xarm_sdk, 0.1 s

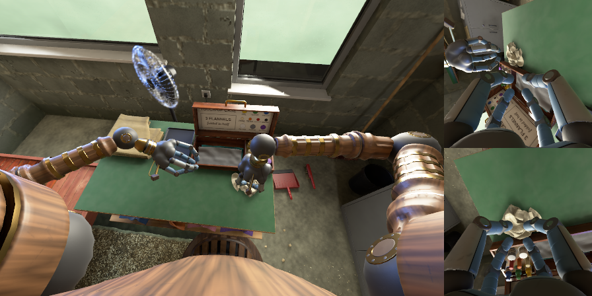R 409 -105 963, 0 0 -100, 86 50 0, 40, tips 0 -30 178, 29 0 179, 0 30 179, -30 0 179. L 440 156 1025, 0 -78 -62, -71 44 -55, 32, tips 0 26 178, 25 0 178, 0 -26 178, -26 0 179. Camera 103 5 1708, 53 4 -85, 7 -100 0
right.set_servo_cartesian([409.2, -104.8, 962.6, 179.8, 0.0, 120.2])
right.set_gripper_position(174)
right.move_thumb(0.0, -29.5, 178.3)
right.move_index(29.4, 0.4, 178.7)
right.move_middle(0.3, 30.1, 178.5)
right.move_ring(-29.7, 0.0, 178.6)
left.set_servo_cartesian([440.3, 156.2, 1025.1, -138.2, -33.7, -148.2])
left.set_gripper_position(138)
left.move_thumb(0.0, 25.6, 178.3)
left.move_index(25.5, -0.1, 178.4)
left.move_middle(-0.2, -25.6, 178.4)
left.move_ring(-25.6, 0.2, 178.7)

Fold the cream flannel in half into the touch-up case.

right.set_servo_cartesian([408.2, -104.1, 958.2, 179.8, 0.0, 118.2])
right.set_gripper_position(170)
right.move_thumb(0.0, -29.7, 178.3)
right.move_index(27.4, 0.4, 177.7)
right.move_middle(0.3, 28.1, 177.5)
right.move_ring(-27.7, 0.0, 177.6)
left.set_servo_cartesian([440.4, 156.3, 1025.0, -138.2, -33.7, -148.2])
left.set_gripper_position(137)
left.move_thumb(0.0, 25.7, 178.3)
left.move_index(25.6, -0.1, 178.4)
left.move_middle(-0.3, -25.5, 178.5)
left.move_ring(-25.5, 0.3, 178.7)
